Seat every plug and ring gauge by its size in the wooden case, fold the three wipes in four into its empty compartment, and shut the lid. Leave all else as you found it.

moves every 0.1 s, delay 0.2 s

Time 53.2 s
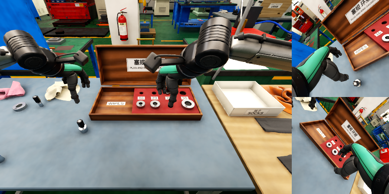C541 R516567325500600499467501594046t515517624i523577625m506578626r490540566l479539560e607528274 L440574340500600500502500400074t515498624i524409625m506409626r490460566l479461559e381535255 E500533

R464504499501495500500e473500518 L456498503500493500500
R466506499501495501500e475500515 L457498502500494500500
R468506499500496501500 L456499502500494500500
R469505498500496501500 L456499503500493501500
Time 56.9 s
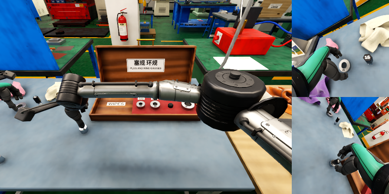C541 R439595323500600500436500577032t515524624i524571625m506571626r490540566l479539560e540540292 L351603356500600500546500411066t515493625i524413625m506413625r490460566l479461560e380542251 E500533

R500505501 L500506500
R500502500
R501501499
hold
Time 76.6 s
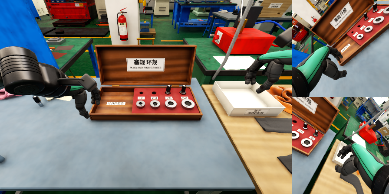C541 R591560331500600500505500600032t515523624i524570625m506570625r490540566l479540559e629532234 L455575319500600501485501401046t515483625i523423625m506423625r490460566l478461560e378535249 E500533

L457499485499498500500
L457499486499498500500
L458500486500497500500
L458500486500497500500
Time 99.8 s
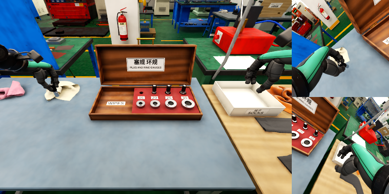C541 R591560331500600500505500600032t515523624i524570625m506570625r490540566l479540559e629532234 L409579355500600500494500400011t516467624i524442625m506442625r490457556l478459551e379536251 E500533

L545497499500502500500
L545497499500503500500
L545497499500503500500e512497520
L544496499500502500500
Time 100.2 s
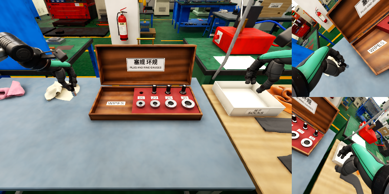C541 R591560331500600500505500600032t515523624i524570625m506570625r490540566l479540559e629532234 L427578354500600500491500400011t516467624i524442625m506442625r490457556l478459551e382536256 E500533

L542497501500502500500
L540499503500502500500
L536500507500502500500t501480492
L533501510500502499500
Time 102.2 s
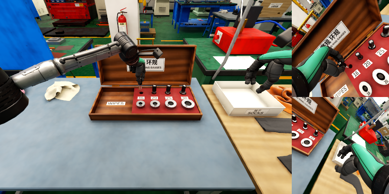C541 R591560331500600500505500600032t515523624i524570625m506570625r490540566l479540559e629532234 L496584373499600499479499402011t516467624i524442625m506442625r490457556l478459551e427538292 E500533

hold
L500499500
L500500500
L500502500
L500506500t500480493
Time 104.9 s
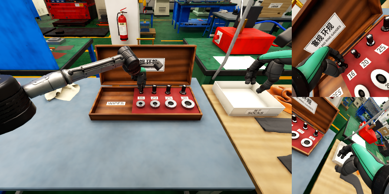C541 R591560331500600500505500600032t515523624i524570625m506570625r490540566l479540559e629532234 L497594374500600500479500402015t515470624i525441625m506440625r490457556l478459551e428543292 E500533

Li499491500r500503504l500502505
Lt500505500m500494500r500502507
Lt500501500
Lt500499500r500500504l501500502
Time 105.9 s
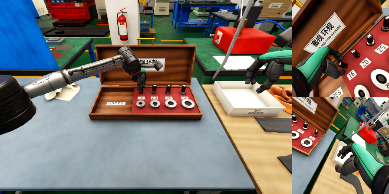C541 R591560331500600500505500600032t515523624i524570625m506570625r490540566l479540559e629532234 L497595374500600500479500402032t515477624i524430625m506430626r490460566l478461559e428543292 E500533

R496500502500498500500 L500490500
R493501503500498500500 L500484499
R490502504500497500500 L498480498
R487502506500495500500 L495479498e494488499
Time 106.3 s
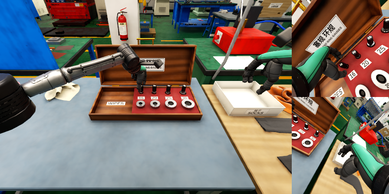C541 R590560332500600500503500600048t515515624i524578625m506579625r490540566l479540559e629532234 L497592374500600500479500402049t515485624i524421625m506421626r490460566l478461559e428542292 E500533

R485502507500494500500 L488480494500501500500
R483503508500494500500 L479483489
R481503509500493500500 L471486485500501500500
R480502509500493500500 L466487483500502500500
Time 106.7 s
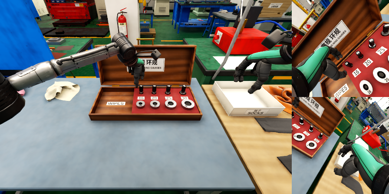C541 R584562335500600500496500600050t515514624i524579625m506579625r490540566l479540559e628532238 L493583372500600500478500403050t515486624i524421625m506421626r490460566l478461559e424538291 E500533

R480502509500493500500 L464488481
R481503509500493500500 L464489480499502500500
R481503509501493500500e495497514 L464488481499503500500e467495478
R481503509501494500500 L464489481e468494476
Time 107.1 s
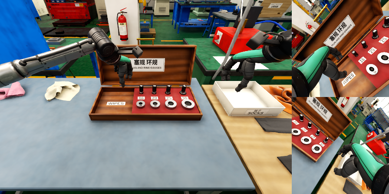C541 R576563339500600500485500599050t515514624i524579625m506579625r490540566l479540559e626533245 L478578364500600501476501403050t515486624i524421625m506421626r490460566l478461559e410537285 E500533

R482502508500494500500 L463489481500502500500e470495475
R483503507500494500500 L463488481500502500500
R486502507500495500500 L465488481499502500500
R489501506500496500500 L467489482499502500500
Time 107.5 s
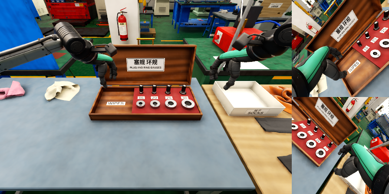C541 R568564343500600500476500597050t515514624i524579625m506579625r490540566l479540559e623532251 L462573356500600501472501404050t515486624i524421625m506421626r490460566l478461559e396535274 E500533

R492501504500497500500 L472492485
R494501502 L481494490499501500500
R497501501501499500500 L489496494
hold
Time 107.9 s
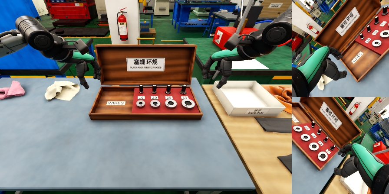C541 R563565345500600500470501596050t515514624i524579625m506579625r490540566l479540559e621532256 L449568349500600501470501405050t515486624i524421625m506421626r490460566l478461559e386534263 E500533

L499500500500500500500
hold
L500500500
B500502500
B500507500
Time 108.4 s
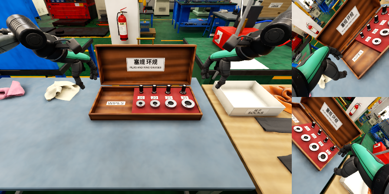C541 R562565345500600500470500595050t515514624i524579625m506579625r490540566l479540559e621532256 L447568348500600500470500405050t515486624i524421625m506421626r490460566l478461559e384534261 E500533

B500514500
B501521500
B501529500
B501536499
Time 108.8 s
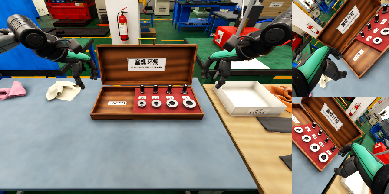C541 R562565345500600500470500595050t515514624i524579625m506579625r490540566l479540559e620532256 L447568348500600500470500405050t515486624i524421625m506421626r490460566l478461559e383534261 E500533

L498500500 B501542499
B501547500
B501551500
B501555499
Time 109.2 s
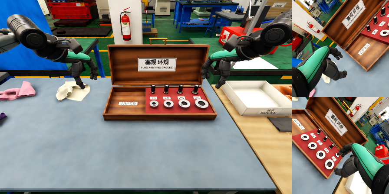C541 R562565345500600500470500595050t515514624i524579625m506579625r490540566l479540559e621532256 L447568348500600500470500405050t515486624i524421625m506421626r490460566l478461559e384534261 E500533

B501559499
B501562500
B501564500
B502565499
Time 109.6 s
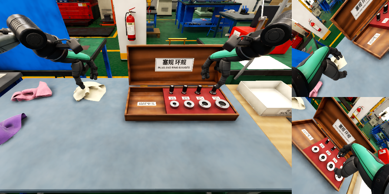C541 R562565345500600500470500595050t515514624i524579625m506579625r490540566l479540559e621532256 L447568348500600500470500405050t515486624i524421625m506421626r490460566l478461559e384534261 E500533

B502564499
B501563500
B501561500
R501499499 B501559499
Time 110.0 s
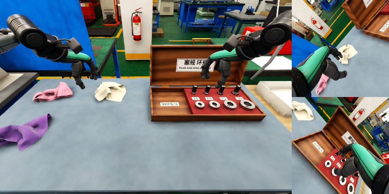C541 R562565345500600500470500595050t515514624i524579625m506579625r490540566l479540559e621532256 L447568348500600500470500405050t515486624i524421625m506421626r490460566l478461559e385534261 E500533

B501555499
B501551500
B501546500
B501540500
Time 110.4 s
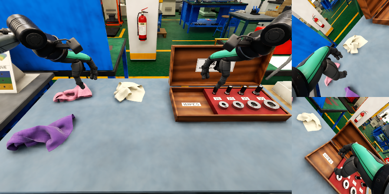C541 R563565345501600500470500595050t515514624i524579625m506579625r490540566l479540559e621532256 L447568348500600500470500405050t515486624i524421625m506421626r490460566l478461559e385534261 E500533

B501533500
B501527500
B500520499
B500513500
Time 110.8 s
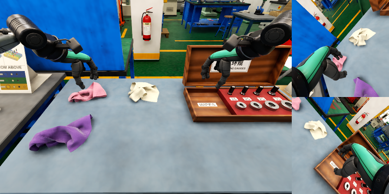C541 R563565345501600500470500595050t515514624i524579625m506579625r490540566l479540559e622532256 L448568348500600500470500405050t515486624i524421625m506421626r490460566l478461559e385534261 E500533

hold
hold
hold
hold
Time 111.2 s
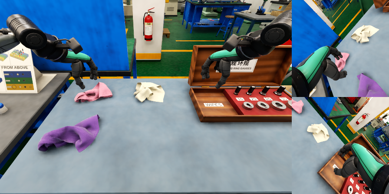C541 R563565345501600500470500595050t515514624i524579625m506579625r490540566l479540559e622532256 L448568348500600500470500405050t515486624i524421625m506421626r490460566l478461559e385534261 E500533

hold
hold
E503502
E511508
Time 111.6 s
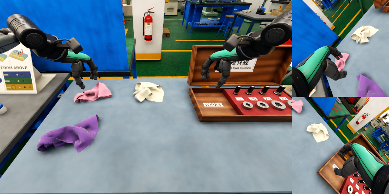C541 R562565345500600500470500595050t515514624i524579625m506579625r490540566l479540559e621532256 L447568348500600500470500405050t515486624i524421625m506421626r490460566l478461559e384534261 E500533

E518513
E516512
hold
hold
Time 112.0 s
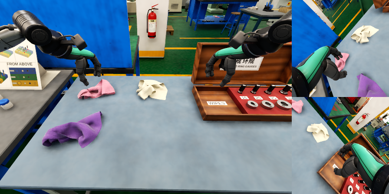C542 R567565343500600500473500596050t515514624i524579625m506579625r490540566l479540559e622532252 L452567350500600500466500406050t515486624i524421625m506421626r490460566l478461559e386534266 E502534

hold
hold
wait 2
R496502502500499500500t500503500i499498500m500498500
R490505506500498500500t500506500i499495500m500493500
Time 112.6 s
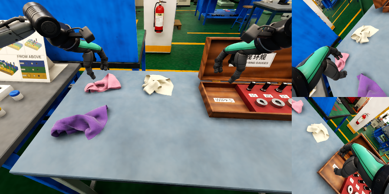C544 R571564341500600500477500597050t515514624i524579625m506579625r490540566l479540559e623531248 L456567352500600500463500407050t515486624i524421625m506421626r490460566l478461559e387533270 E504536

R481510512500496500500i500495500
R474514516500495500500t500504500i500496500
R469516519500494500500t500503500i500496500m500496500
R468517520500493500500t500503500i500496500
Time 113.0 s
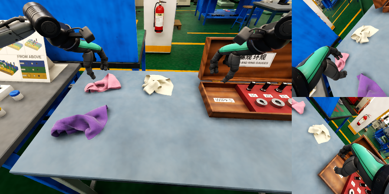C544 R566566344500600500473500596040t515519624i523575625m506573625r490540566l479540559e621532252 L456566352500600500463500407050t515486624i524421625m506421626r490460566l478461559e387533270 E504536

R467518520500493500500t500503500
R467518520500493500500i500499500
R467517520501493501500t501508498i500496499m500496499r500501498l500500499e478504524
R467517520501493501500t501500500i500501500m501500500r500501500l500499500
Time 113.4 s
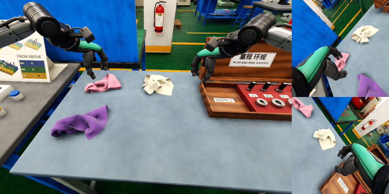C544 R553574353501600499464501593032t515523624i524570625m506569625r490540566l479540559e613535264 L456567352500600500463500407050t515486624i524421625m506421626r490460566l478461559e387533270 E504536

R470518518501494500500t501506499i500497499m500497499r500500499l500500499
R473520516500495500500t499497501i500501501m500502501r500500501l500500501
R480521514500497500500t500502500i500499500m500499500r500499500l501500500
R485522511t499497501i500501501m500502501r500500501l500500501
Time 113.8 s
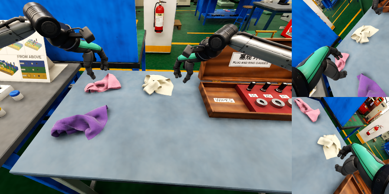C544 R539582361500600500454500589027t516527623i524569625m506568624r490541565l479539559e603537274 L456567352500600500463500407050t515486624i524421625m506421626r490460566l478461559e387533270 E504536

R489522509
R491520508
R494515505
R496509503t500499500
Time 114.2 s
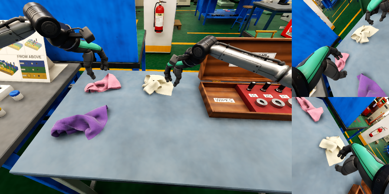C544 R531592367500600499452501588028t515526624i524569625m506569625r490540566l479539560e595541280 L456567352500600500463500407050t515486624i524421625m506421626r490460566l478461559e387533270 E504536

R498504501
hold
hold
R500503500
